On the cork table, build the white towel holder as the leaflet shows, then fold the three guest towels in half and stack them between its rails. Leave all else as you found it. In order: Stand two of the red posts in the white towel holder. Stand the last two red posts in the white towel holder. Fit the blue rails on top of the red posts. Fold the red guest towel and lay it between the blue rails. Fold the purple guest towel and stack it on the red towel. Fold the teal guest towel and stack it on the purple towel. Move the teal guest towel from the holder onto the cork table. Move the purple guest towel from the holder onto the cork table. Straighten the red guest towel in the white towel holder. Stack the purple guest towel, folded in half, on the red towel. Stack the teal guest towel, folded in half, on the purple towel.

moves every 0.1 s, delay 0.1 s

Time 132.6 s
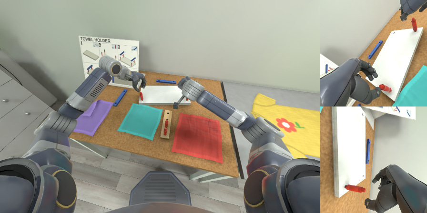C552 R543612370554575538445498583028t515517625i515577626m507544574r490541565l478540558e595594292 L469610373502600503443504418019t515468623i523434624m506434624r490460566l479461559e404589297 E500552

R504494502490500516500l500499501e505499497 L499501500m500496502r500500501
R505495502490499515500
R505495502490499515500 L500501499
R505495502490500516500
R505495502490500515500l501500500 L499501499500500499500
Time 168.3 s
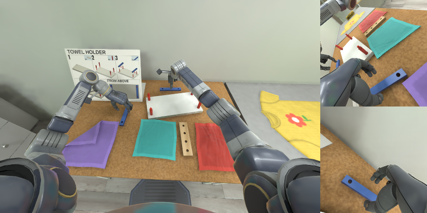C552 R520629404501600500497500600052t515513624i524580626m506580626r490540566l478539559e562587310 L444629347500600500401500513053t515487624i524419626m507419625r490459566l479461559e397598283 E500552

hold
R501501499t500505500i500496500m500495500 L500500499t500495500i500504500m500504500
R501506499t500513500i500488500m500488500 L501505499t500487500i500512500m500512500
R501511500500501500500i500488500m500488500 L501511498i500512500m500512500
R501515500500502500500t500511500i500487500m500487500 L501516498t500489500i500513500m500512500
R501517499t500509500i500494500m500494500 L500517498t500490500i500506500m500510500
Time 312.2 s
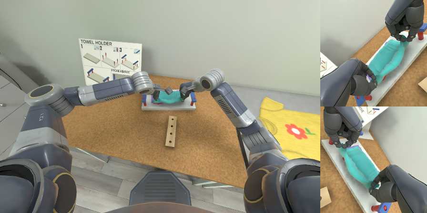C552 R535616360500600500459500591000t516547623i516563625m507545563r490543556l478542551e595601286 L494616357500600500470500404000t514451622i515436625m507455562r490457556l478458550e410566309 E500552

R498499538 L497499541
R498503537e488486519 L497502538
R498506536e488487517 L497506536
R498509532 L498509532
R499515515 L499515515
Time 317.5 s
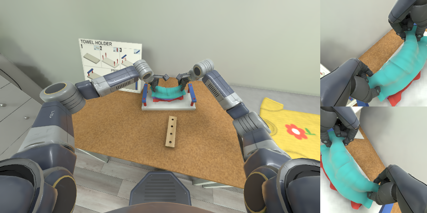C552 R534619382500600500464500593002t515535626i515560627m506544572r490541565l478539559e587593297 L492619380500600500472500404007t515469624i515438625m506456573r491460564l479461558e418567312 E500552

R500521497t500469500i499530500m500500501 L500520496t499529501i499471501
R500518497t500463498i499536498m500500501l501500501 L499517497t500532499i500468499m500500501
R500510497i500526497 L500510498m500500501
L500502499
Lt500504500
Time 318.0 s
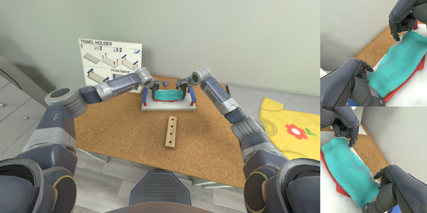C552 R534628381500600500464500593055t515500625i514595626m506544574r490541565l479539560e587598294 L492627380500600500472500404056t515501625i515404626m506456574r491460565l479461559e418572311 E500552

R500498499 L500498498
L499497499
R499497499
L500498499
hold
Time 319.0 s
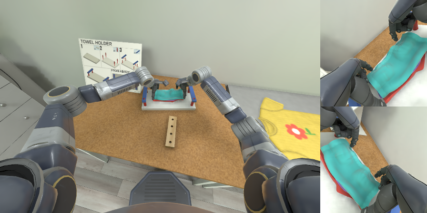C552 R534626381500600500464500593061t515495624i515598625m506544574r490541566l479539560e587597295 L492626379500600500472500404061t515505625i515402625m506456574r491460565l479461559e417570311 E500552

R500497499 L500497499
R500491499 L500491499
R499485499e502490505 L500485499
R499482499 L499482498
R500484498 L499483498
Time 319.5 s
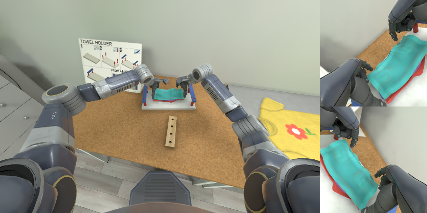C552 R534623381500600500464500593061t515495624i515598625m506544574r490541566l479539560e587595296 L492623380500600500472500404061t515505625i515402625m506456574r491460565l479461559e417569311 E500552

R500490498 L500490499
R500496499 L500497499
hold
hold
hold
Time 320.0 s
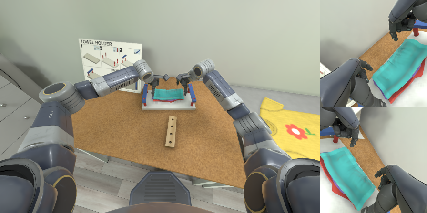C552 R534619381500600500464500593061t515495624i515598625m506544574r490541566l479539560e588593297 L492618379500600500472500404061t515505625i515402625m506456574r491460565l479461559e417567312 E500552

hold
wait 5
R500500494498498499500
R501501489495496498500 L500499498499500500500
R502503483492495496500 L500500492497500501500
R503504478490493495500 L500502485493501502500
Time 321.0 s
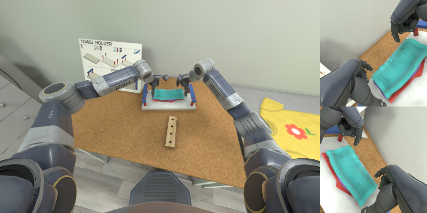C552 R535619378502600495461506592061t515495624i515598625m506544574r490541566l479539560e588593297 L492618379500600499472499404061t515505625i515402625m506456574r491460565l479461559e417567312 E500552

R502504475489491494500 L501504476489502504500
R503505476489492494500 L501505471486502505500e506495503
R502505483491494496500 L501505474486502504500e508495504
R501505489494496497500 L501505481489501503500
R500508493 L500509487493501502500
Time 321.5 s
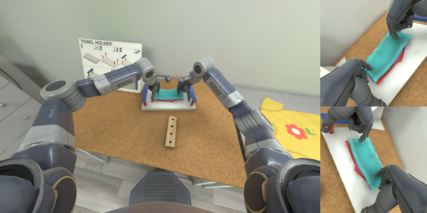C552 R537622367513597478450526583061t515495624i515598625m506544574r490541566l479539560e588591298 L492621366493597478470476408061t515505625i515402625m506456574r491460565l479461559e419565313 E500552

R500511496 L500512492
R500512498500500500500 L500514496
R500512498e500502499 L500513498
R500507495 L499508495
R500502491 L500502491
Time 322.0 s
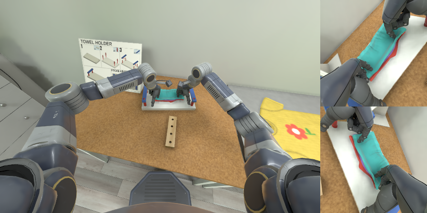C552 R537628365514596477450527582061t515495624i514599625m506544574r490541566l479539560e588593297 L492628363491596473469472409061t515505625i515401625m506456574r491460565l479461559e420568313 E500552

R500501488i501499501 L500500488
R500500487 L500500487i500502501
R501500488i502497501 L500500488
R501500488i501496501 L500499488
R500500488i501496501 L500499488i500502500e497498499
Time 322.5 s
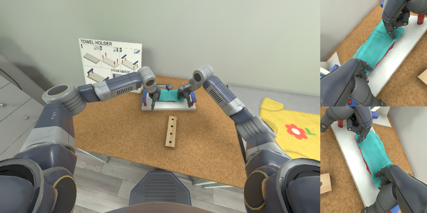C552 R537628360514596477450527582061t515495624i515600625m506544574r490541566l479539560e591595294 L492628357491596474469473409061t515505625i515401626m506456574r491460565l479461559e418569312 E500552

R500499490 L501498489i500501500e497497499
R500493494 L501492493e498494500
R500485497 L500485497i500499500
R500476499i500500499 L500477499
R499472500i499501499 L500473499
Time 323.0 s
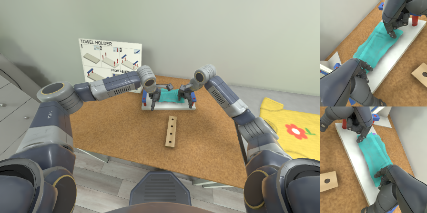C552 R537624356514596477450527582060t515495624i516597626m506544574r490541566l479539560e592595293 L493623354491596474470472409061t515505625i515402626m506456574r491460565l479461559e416566311 E500552

R499476499 L500476499
R500482499 L499482499
R500490499i500501500 L500490499
hold
L500499500
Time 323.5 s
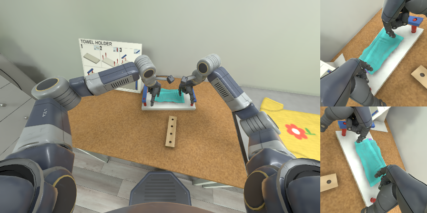C552 R537614356514596477450527582061t515495624i515598625m506544574r490541566l479539560e592590296 L493614354491596474469472409061t515505625i515402626m506456574r491460565l479461559e416562312 E500552

hold
R499500500
R499499504500503500500
R499499511500506500500e496493507 L499500500
R498499519500511500500e492490511 L497500509500501500500
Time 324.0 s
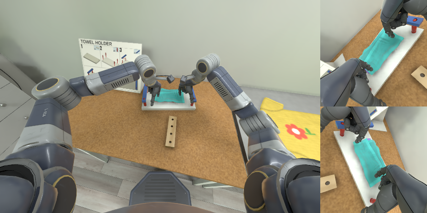C552 R537614358513596476452527584061t515495624i515598625m506544574r490541566l479539560e591590297 L493614354491596474469472409061t515505625i515402626m506456574r491460565l479461559e416562312 E500552

R497498525500514500500e488489513 L495501520500504500500
R497498528500515500500 L494501529500506500500
R497498527501515500500 L492501535501507500500
R498500520501512500500 L493501534501507500500e513500505
R499502513501509500500 L494502528500506500500
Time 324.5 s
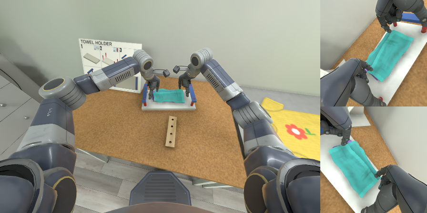C552 R535614372507596473475528593061t515495624i515598625m506544574r490541566l479539560e585584303 L490615368489596475461472412061t515505625i515402626m506456574r491460565l479461559e420563313 E500552

R500506506 L496506517
R499510502 L498511507
R499513500 L499513502
R500513499 L499514500
R500512498 L500514497
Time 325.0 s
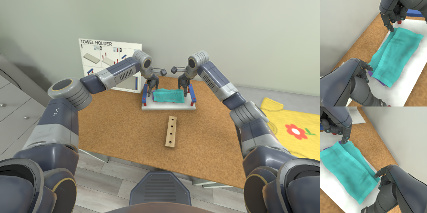C552 R535619375505596473480527594061t515495624i515598625m506544574r490541566l479539560e583585304 L488620375488596475458472414061t515505625i515402626m506456574r491460565l479461559e424565314 E500552

R500511497 L500513496
R500510496 L500512495
R500511495 L500512495
R500511496 L500507497
R500508497 L499501498
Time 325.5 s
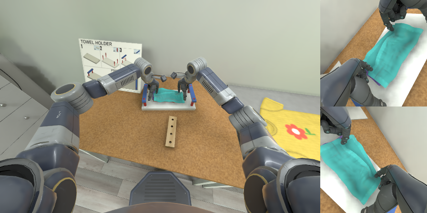C552 R535626374505596473480527594061t515495624i515598625m506544574r490541566l479539560e583589302 L488627374488596475458472414061t515505625i515402626m506456574r491460565l479461559e423569314 E500552

R500499497 L499494499e500493501
R500489498e501492504 L500486499e500491502
R500480499 L500478499e500489501
R500475499 L500475499
R499477499 L500477499
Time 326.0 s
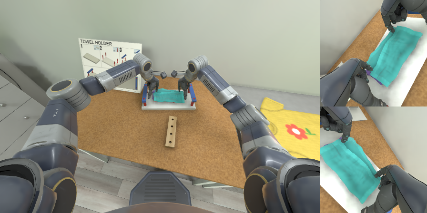C552 R535621373505596473480527594061t515495624i515598625m506544574r490541566l479539560e584588302 L488620374488596475458472414061t515505625i515402626m506456574r491460565l479461559e422566314 E500552

R499483499 L500484498
R500491499 L500491499
hold
hold
hold
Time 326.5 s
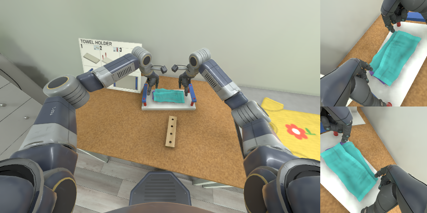C552 R535615373505596473480527594061t515495624i515598625m506544574r490541566l479539560e584584304 L488615374488596475458472414061t515505625i515402626m506456574r491460565l479461559e423562314 E500552

R500501499500497500500
R500503499500494500500 L499500499
R501506499500490500500 L501503502500497500500
R502507499500486500500 L502507507500494500500
R503508499500485500500 L505512511501491500500
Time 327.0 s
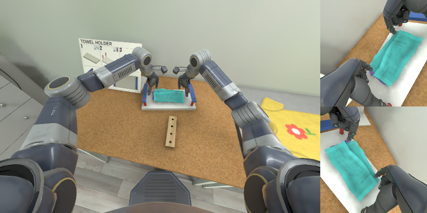C552 R536617373509596474469527591061t515495624i515598625m506544574r490541566l479539560e584585304 L489616375488596474460472413061t515505625i515402626m506456574r491460565l479461559e423563314 E500552

R502508499500485500500 L505515514501488500500
R501507500500488500500 L504514511500489500500
R501507499500491500500 L502511507500492500500
R500509498 L501511504
R500512499e501502498 L501512501
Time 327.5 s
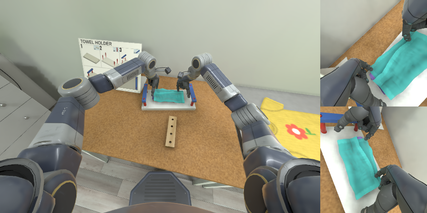C552 R537622373514596476450528582061t515495624i515598625m506544574r490541566l479539560e584587303 L491623381493596473476472407061t515505625i515402626m506456574r491460565l479461559e430565316 E500552

R500513499 L500513499
R500511500 L500511498
R500507503 L500506494
R499503506 L500501490e495499499
R499501508 L500500488e493499498
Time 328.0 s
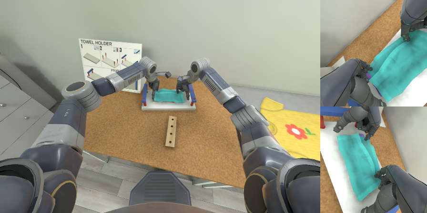C552 R537627375514596477450527582060t515495624i515597625m506544574r490541566l479539560e584589302 L491628380493596474476473407062t515505625i515400625m506456574r491460565l479461559e430569316 E500552

R499500508i500502500 L500498488e495500499
R500495505 L500493492i500503500e498498500
R500488501i500504499 L500487497e499493500
R500481499i500504499 L500481499i500503500e499490500
R499476499 L499477499i501500500
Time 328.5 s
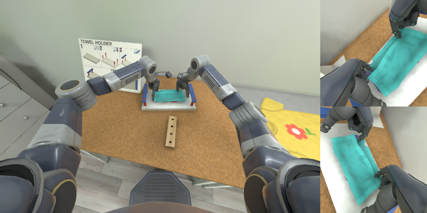C552 R537624377514596476450528582061t515495624i515598625m506544574r490541566l479539560e583586304 L492624376493596473476472407061t515505625i515402625m506456574r491460565l479461559e427566315 E500552

R499479498i500500501 L500479499i500499500
R499485498 L500485499
R500492499i500498500 L500492499
hold
hold
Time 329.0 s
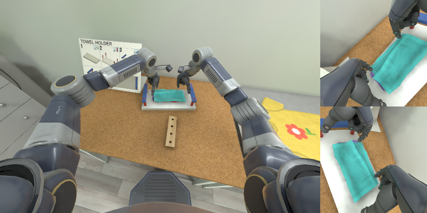C552 R537616377514596476450527582060t515495624i515598626m506544574r490541566l479539560e583582306 L492616376493596473476472407061t515505625i515402625m506456574r491460565l479461559e427562316 E500552

hold
L499503490
L500506481
L500509478
L500510479e490505496
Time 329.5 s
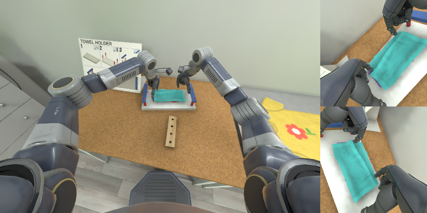C552 R537616377514596476450528582061t515495624i515598625m506544574r490541566l479539560e583582306 L492618372493596473476472407061t515505625i515402625m506456574r491460565l479461559e425563315 E500552

L500511485e493503497
L500513492
L500514497
L500512500
L500507506
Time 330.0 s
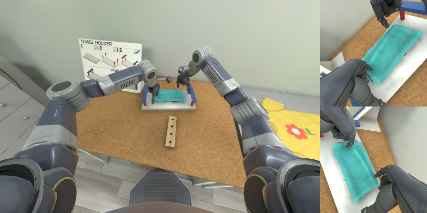C552 R537617377514596476450528582061t515495624i515598625m506544574r490541566l479539560e583582306 L492626367493596473476472407061t515505625i515402625m506456574r491460565l479461559e422566313 E500552

L500502511
L501500513
L501500513
L500500513
L500499512i500498500
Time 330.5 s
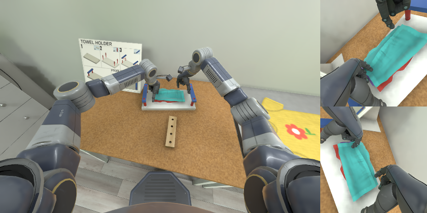C552 R537616377514596476450528582061t515495624i515598625m506544574r490541566l479539560e583582306 L492627373493596473476472407060t515505625i515403625m506456574r491460565l479461559e425568315 E500552

L500494507
L500487502
L500481499e499489500
L500478498e500487501
L499480499i500501500
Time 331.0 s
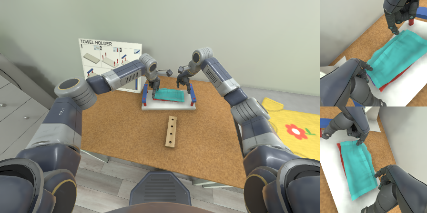C552 R537617377514596476450528582061t515495624i515598625m506544574r490541566l479539560e583582305 L492621376493596473476472407061t515505625i515401625m506456574r491460565l479461559e428565315 E500552

L500485499
L500492499
hold
hold
R500489499t500506500i500495500 L499488499t500497500i500504500
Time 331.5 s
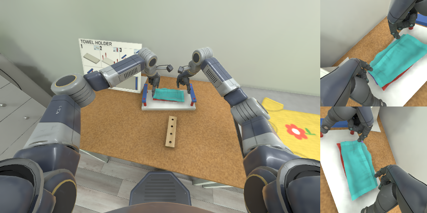C552 R537617377514596476450528582061t515495624i515598625m506544574r490541566l479539560e583582305 L492616376493596473476472407061t515505625i515402625m506456574r491460565l479461559e428562316 E500552

R501477499t500510501i500491501 L498477499t500489500i500512500
R507469499t500507501i500494501m500500499l500500499 L493469498t500489500
R512467499501499500500t500503500i500497500m500500501l499500500e500490503 L487467497501501500500t500499500i500501500e491484498
R513476498505494499500t500503500i500498500m500500501l500500501e510489498 L486476497504506501500t500495500i500505500m500500498r500500499l500500499e488487495
R512488498509488498500i500498499l500500501 L488489497507511503500t500501500i500501500m499500500r500500501l500500501
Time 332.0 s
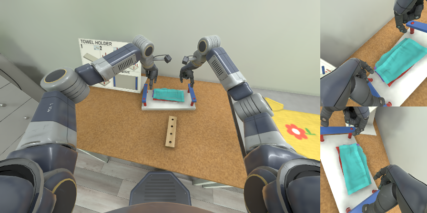C552 R540603378514597478448526582048t515504625i515590626m506544574r490541566l478539559e583577307 L488603376492597475475474407048t515497625i515411626m506456574r491460565l479461559e425556315 E500552

R515495498511486498500t500503500i500497500l501500500 L487496496509515504500t500495500i500506500m500500499r499500500l501500500
R517497498511485498500t500500499i500501500m500500499 L484497496510516504500t500500499i500499500m500500501r500500501l500500501
R520498498511485498500t500505500i500495500m500500498l500500499 L481498496510516504500t500499500i500502500
R522499498511486498500t500501500i500498500m500500499 L478499495509515504500t500495500i500506500m500500499r500500499l500500499
R524500498511486498500t500504500i500496500 L477500495509515504500t500499500i500498500m500500501r499500500l501500500e473504485
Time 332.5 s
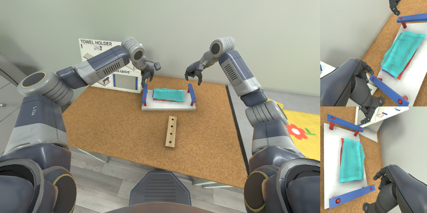C552 R550601378521598503429513569042t515508624i515586626m506544574r490541566l479539560e593579300 L480601375481598496450487414042t515494625i515416626m506456574r490460566l478461560e413556311 E500552

R524500498512485498500t500499500i500501500m500500501 L477500495510516503500m500500501e473505484
R524500498512485498500 L477500496510516503500m500500501r500500501e474505483
R524500498511486498500t500498500e508506491 L477500496510515504500e476507481
R522501498511486498500e510511484 L476500495510515504500
R521503499512485498500e509512484 L477500496509516504500
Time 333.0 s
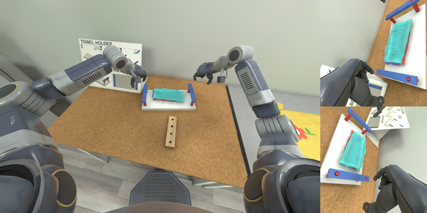C552 R564601379521593530413504549042t515508624i515586626m506544574r490541566l478539559e601586291 L467601374476595521428497431043t515492624i515414626m506456574r490460566l479461560e398559301 E500552

R520505500512485498500 L478502496509516504500
R518509501511485498500 L480503497510515504500
R518520505511486498500 L481507498510515504500
R519532509511486498500 L482512500509515504500
R515538512510487498500 L482522504509516504500e491520483
